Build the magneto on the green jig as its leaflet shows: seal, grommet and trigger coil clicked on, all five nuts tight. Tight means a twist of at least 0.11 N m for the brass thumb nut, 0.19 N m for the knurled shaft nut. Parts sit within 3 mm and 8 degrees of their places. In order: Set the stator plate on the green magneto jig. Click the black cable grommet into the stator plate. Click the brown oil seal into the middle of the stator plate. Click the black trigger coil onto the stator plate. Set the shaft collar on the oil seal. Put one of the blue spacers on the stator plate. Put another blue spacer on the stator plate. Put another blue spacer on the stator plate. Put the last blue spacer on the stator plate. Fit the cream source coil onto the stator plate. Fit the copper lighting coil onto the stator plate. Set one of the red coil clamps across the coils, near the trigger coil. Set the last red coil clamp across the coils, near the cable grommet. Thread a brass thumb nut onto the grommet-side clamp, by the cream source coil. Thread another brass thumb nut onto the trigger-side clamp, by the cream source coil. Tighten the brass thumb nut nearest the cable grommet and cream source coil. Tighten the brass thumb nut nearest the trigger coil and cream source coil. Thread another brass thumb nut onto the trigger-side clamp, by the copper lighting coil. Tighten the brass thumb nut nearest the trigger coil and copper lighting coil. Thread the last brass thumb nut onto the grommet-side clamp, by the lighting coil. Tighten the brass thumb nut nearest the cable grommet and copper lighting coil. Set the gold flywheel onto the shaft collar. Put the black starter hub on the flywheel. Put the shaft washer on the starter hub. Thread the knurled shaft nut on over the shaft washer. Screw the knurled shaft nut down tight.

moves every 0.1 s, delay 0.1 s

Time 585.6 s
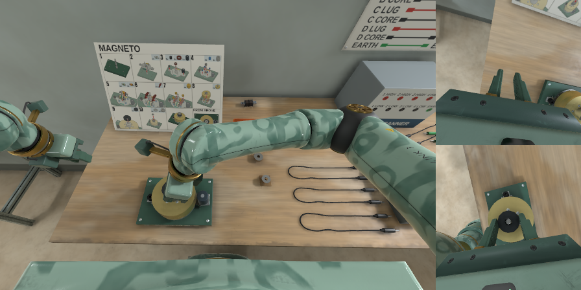C555 R468607286458591500501500600044e562563299 L404606308500597526600500500024e361537237 E500555

R501505499
hold
hold
R501500499500500500512
hold
hold
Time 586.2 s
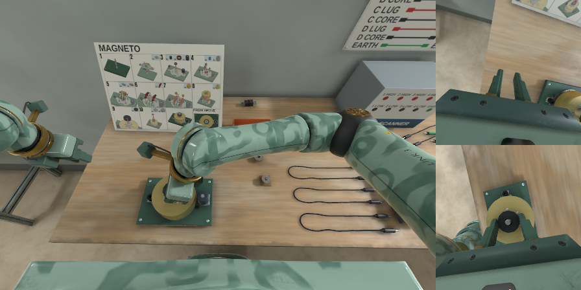C555 R468609286458591501501500600056e563564299 L404606308500597526600500500024e361537237 E500555

R500499500
R500490501
R501473501500501500500
R510467505500504499500
R525476512500509499500e522482504
